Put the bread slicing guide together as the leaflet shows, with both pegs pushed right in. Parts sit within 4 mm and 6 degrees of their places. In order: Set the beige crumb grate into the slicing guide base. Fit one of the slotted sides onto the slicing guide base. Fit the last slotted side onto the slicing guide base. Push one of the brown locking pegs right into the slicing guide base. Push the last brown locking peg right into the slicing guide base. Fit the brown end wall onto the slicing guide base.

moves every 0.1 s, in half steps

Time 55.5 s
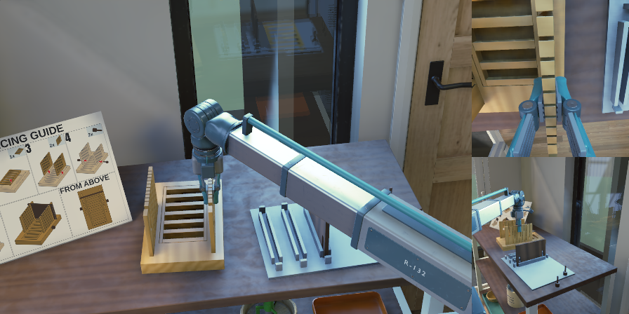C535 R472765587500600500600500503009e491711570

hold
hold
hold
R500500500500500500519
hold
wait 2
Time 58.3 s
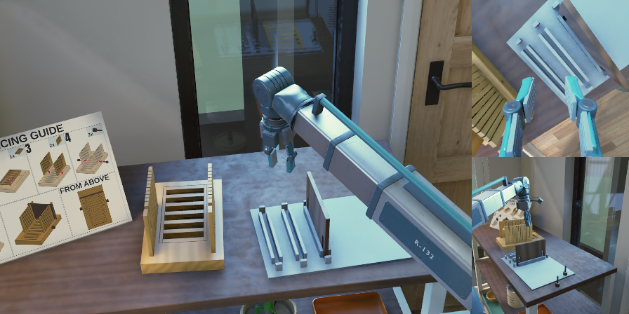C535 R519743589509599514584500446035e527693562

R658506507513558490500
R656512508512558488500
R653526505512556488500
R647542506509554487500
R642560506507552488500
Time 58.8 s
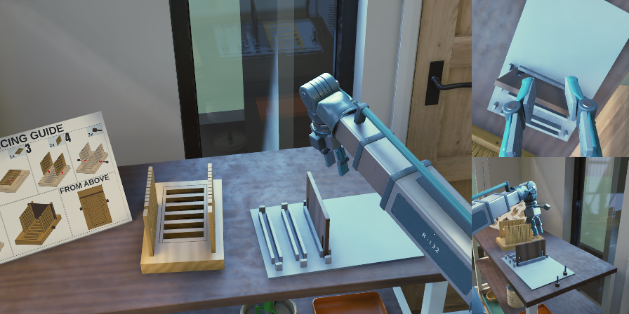C535 R552748591523596515555500417035e550698561

R638574506507550486500
R635582505507550486500
R632586504505548487500
R630586503504548485500
R623584504502546486500
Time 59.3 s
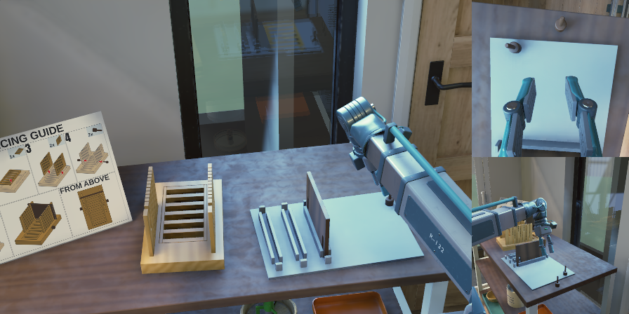C535 R581766592536593508522500402034e568714564

R605578503503538488500
R583570503502530490500
R554554501502520495500
R531538501501512497500
R513520500
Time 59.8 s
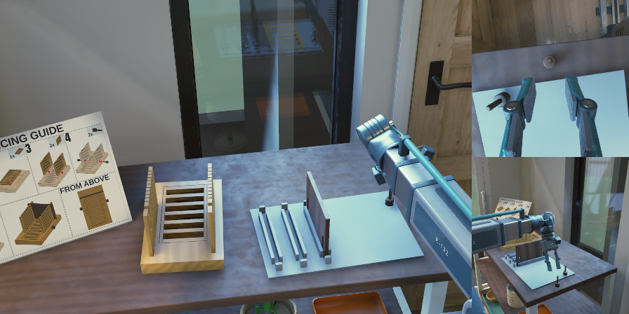C535 R595778592542591502504500400035e578726567

hold
hold
hold
R503508501498500496500
R507518501499500494500
R514536502500500487500
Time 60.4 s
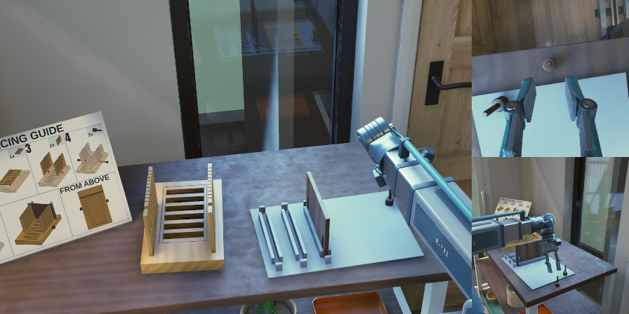C535 R596780592543590501503500400035e578729567

R521550501501500484500
R523558502501500479500
R523560502500500480500
R519550502501500484500
R514536502501500488500
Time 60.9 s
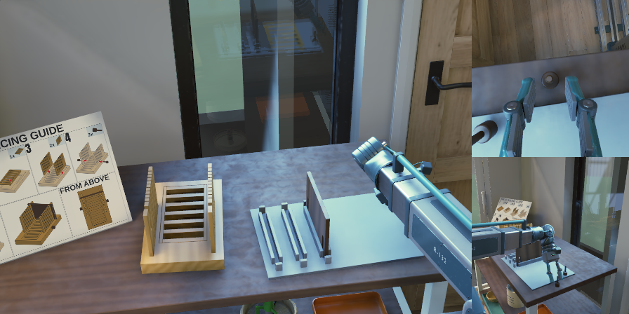C535 R601791593555584502503500400035e577741568

hold
hold
R502502499
hold
hold
R500500500500500500466
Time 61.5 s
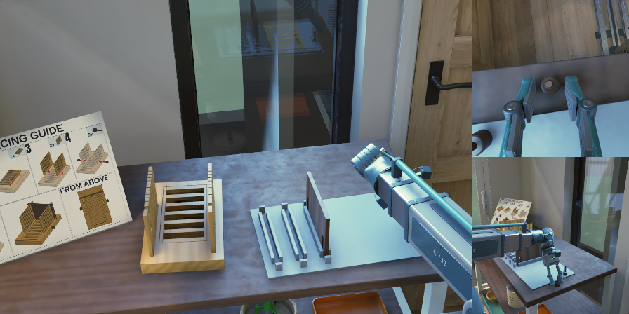C535 R602793593557582502503500400035e577744568

hold
hold
hold
hold
hold
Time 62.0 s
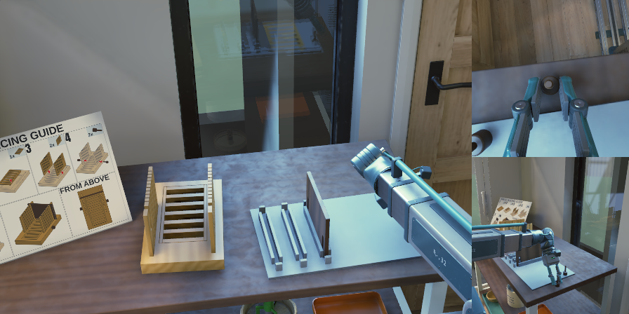C535 R602793593557582502503500400021e577744568

hold
hold
R500492500499500503500
R497484499498500505500
R496476500500500518500
R493474499500500533500
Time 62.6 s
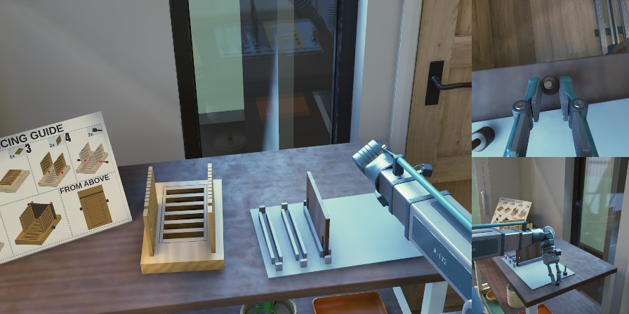C535 R601791593554584502503500400020e578741568

R492478497499500554500
R487484495498500572500
R483490497498500585500
R480494496497500592500
R480498496497500597500
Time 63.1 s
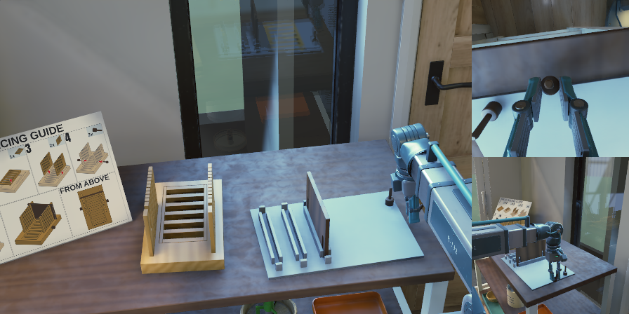C535 R598788592507600500503500400020e598731567

R480498496497500597500
R481496498498500598500
R483498497499500596500
R486504498499500591500
R488512497498500580500
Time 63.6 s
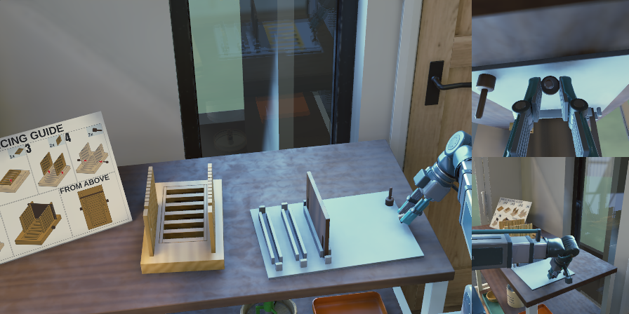C535 R594788591441581498503500400020e625740567

R490516498500500564500
R493520499499500545500
R496516500499500527500
R497512499
hold
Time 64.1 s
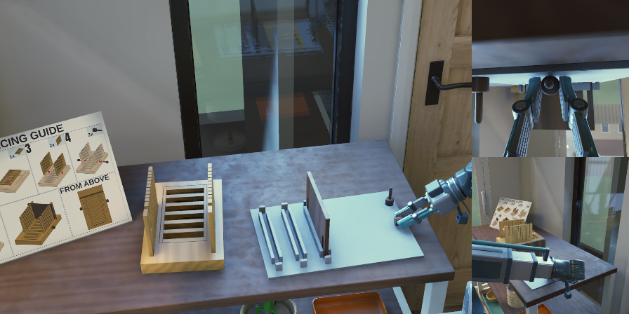C535 R593792591418557497503500400020e635754568

hold
hold
R500502500500500500510
hold
hold
hold
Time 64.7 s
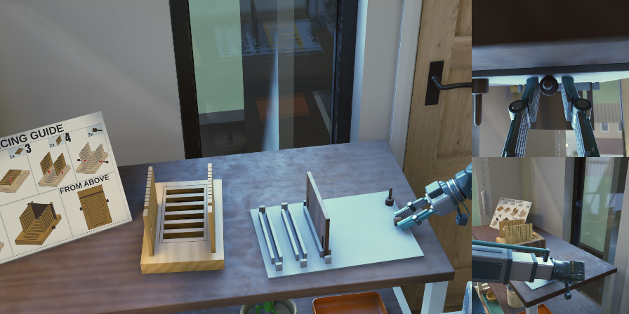C535 R593792591418557497503500400030e635754568

hold
hold
R498498501499500489500
R497496499500500476500
R494492501502500453500
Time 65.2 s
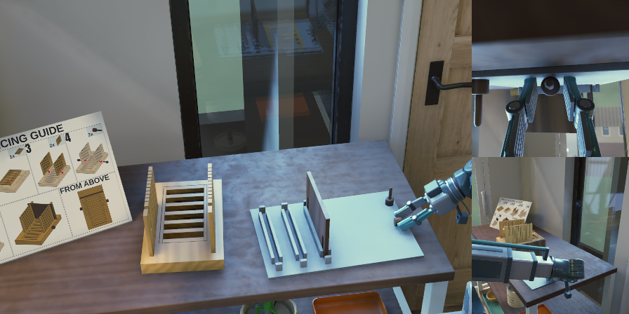C535 R593792591421561497503500400031e633752568

R491490500501500433500
R489492501503500417500
R488494499503500408500
R487496500503500403500
R487500502505500403500
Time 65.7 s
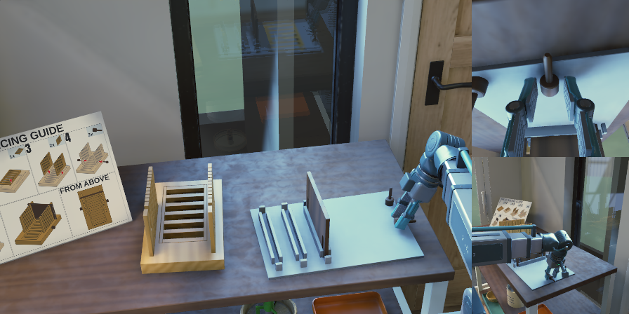C535 R590791590468595498504499400031e609735567

R487504502504500405500
R489506501505500412500
R489504501504500429500
R492504502503500450500
R496502502502500471500
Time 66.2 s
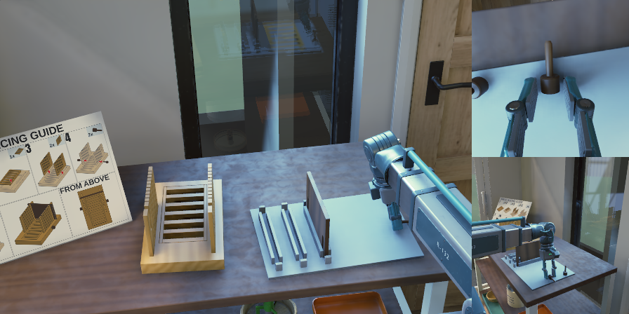C535 R588792591525597501504500400031e580735566

hold
hold
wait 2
R500500500500500500470
hold
hold
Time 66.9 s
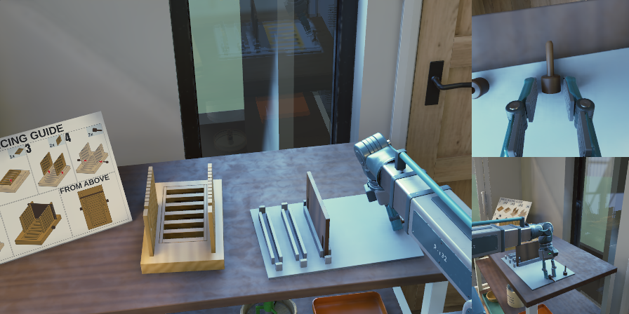C535 R588792591531595501504500400030e577736566

hold
hold
hold
hold
hold
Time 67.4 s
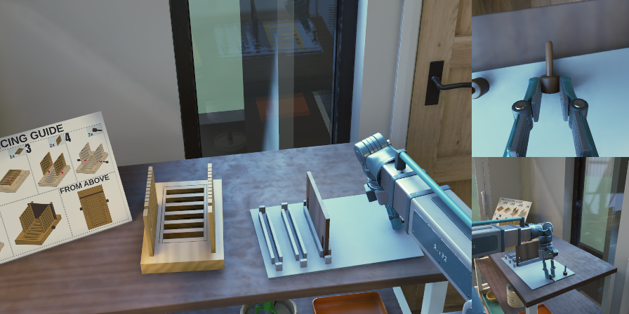C535 R588792591531595501504500400021e577736566

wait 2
R499492498
R495480498
R482460500
R465440501
R441420501
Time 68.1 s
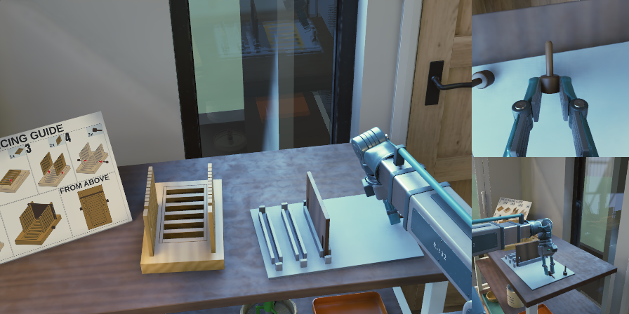C535 R585786591531595501504500400021e575731566

R418408499
R398400500
R387396500
R383394500
R380396499
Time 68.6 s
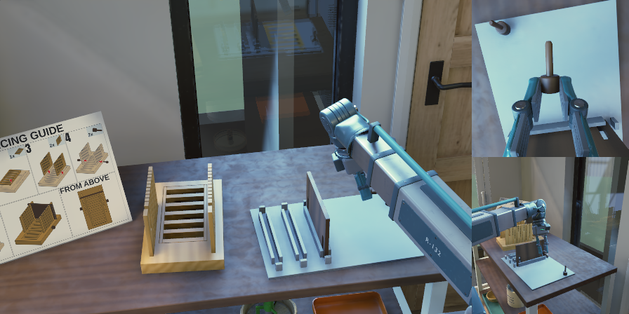C535 R565765591531595502504500400021e558714567

R376404499
R371416499
R363436501
R356454500
R348474501
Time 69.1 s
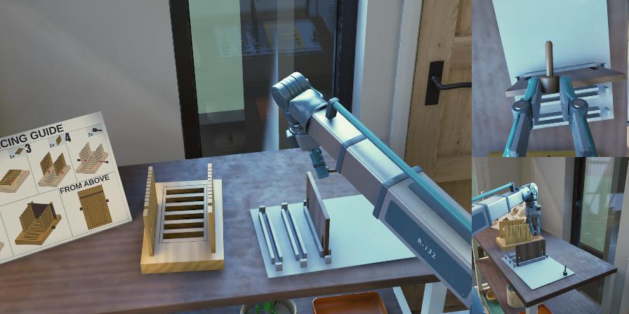C535 R537748590532595501504500400021e533699569

R343488499
R341498500
R340500498
R341500500
R341500500
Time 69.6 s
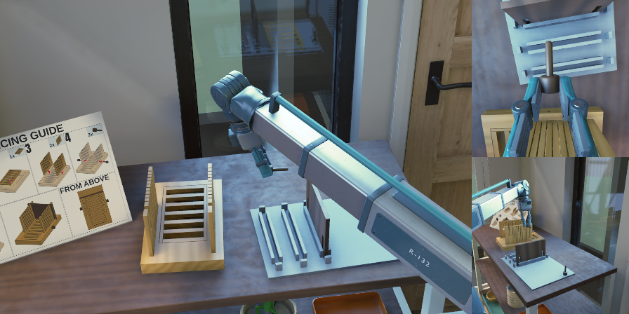C535 R503747590532595501504500400021e502698572

R341500500
R340502498
R340500498
R338500499
R339500501
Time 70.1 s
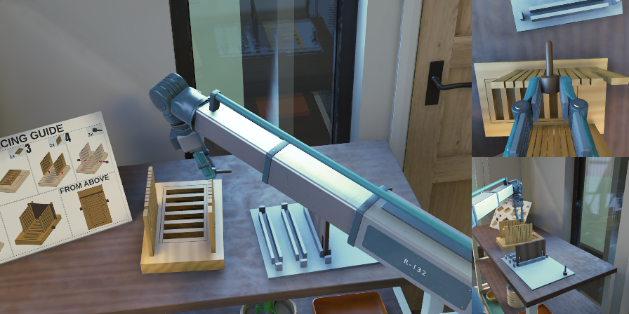C535 R469747590532595501503500400021e470697574

R338500499
R340500498
R340500498
R343502499
R350508500500500500500
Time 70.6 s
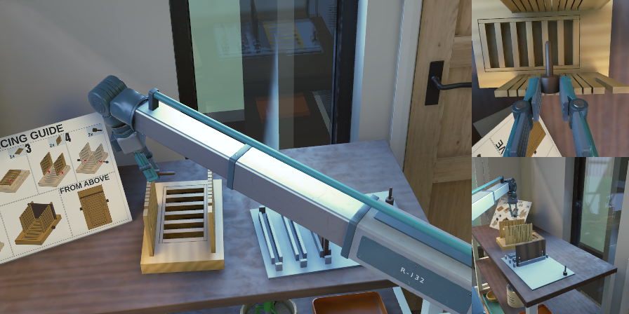C535 R435747590532595501503500400021e437696575

R367528499
R392552500
R425586500
R456614501
R480638500
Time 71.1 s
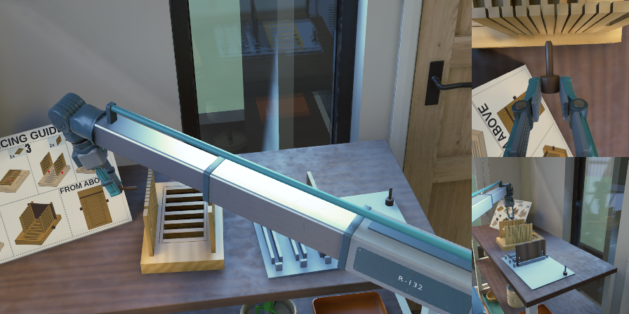C535 R413760590532595501503500400021e416708576

R493646499
R497636499
R499618498
R500586500
R500556500
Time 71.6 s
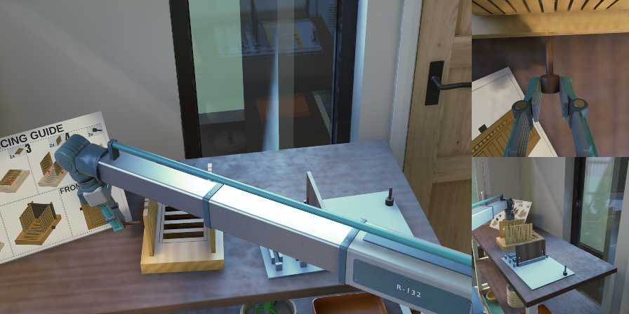C535 R412787590532595501503500400021e415732576

R500528500
hold
hold
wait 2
R504500500
R508500498
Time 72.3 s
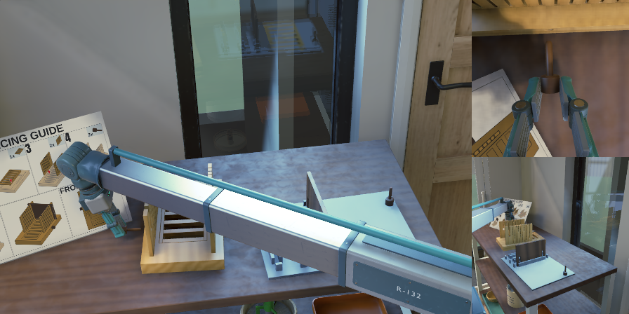C535 R412790590532595501503500400021e415735576

R513500498
R513500500
R513500500
R513500500
R513500500
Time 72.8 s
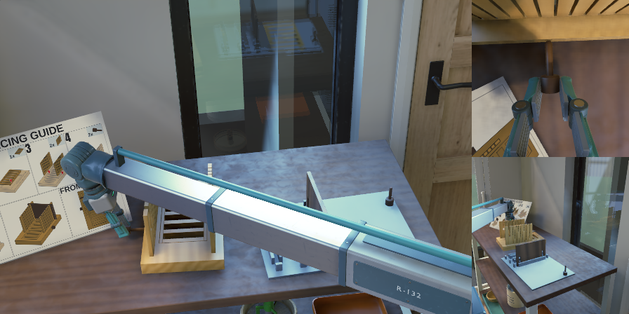C535 R415790589532595501503500400021e418735576

R513500500
R513500500
R513500500
R513500500
R514500502
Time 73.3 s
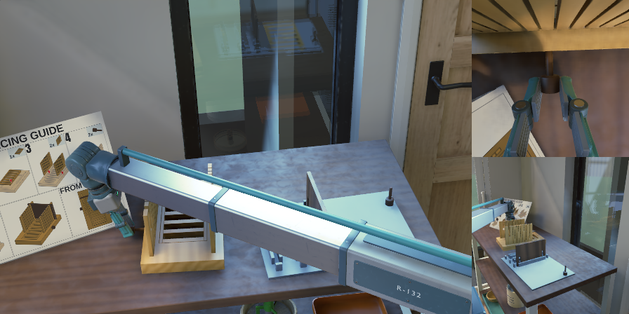C535 R418790589532595501503500400021e421735575

R513500500
R513500500
R513500500
R513500500
R513500500
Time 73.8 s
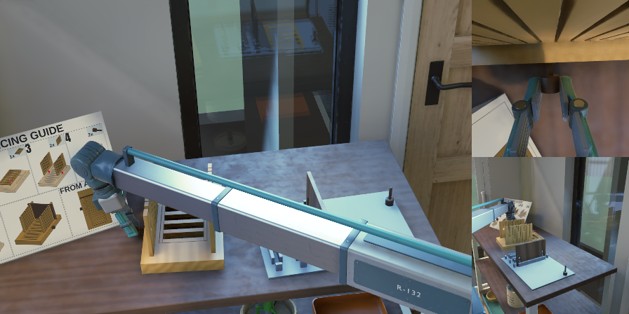C535 R420790590532595501503500400021e424735576

R513500500
R513500500
R513500500
R512500501
R512500501
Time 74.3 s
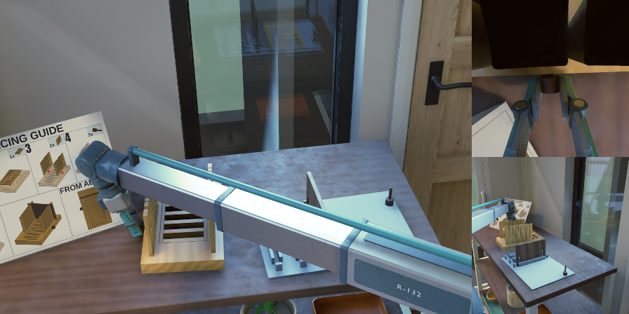C535 R423790590532595501503500400021e426735576

hold
hold
hold
R504500498500500500510
hold
hold
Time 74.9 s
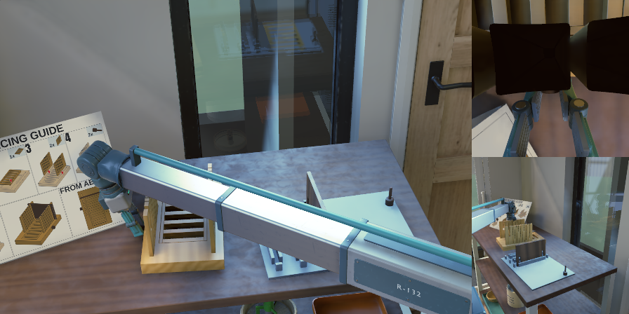C535 R424790590531595501504500400021e427735575

hold
hold
hold
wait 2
R497490499
R496478500
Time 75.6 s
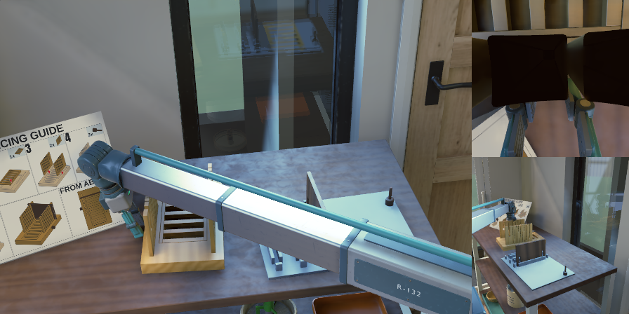C535 R424790590532595501504500400031e428735575

R493450499
R491422500
R491390500
R494366501
R501354502
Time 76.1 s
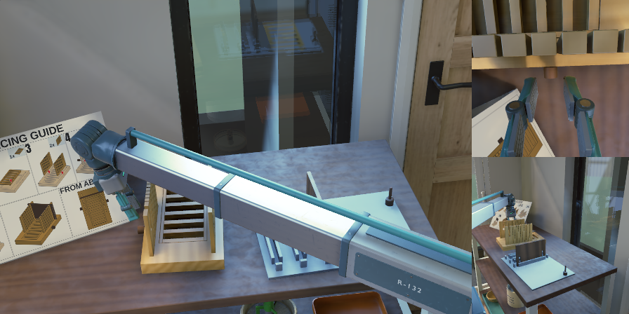C535 R423773590531595501504500400031e426719575

R510354502
R533372504499498498500
R561398507499496498503
R598434511501492497500
R626464513501490497500
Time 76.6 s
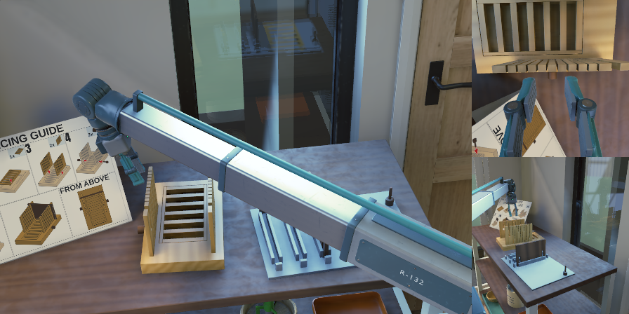C535 R431747591532595502506500400034e434697576

R647484517500490496500
R656494517500488496500
R662498519500488496500
R662500519500488496500
R662500519500488496500
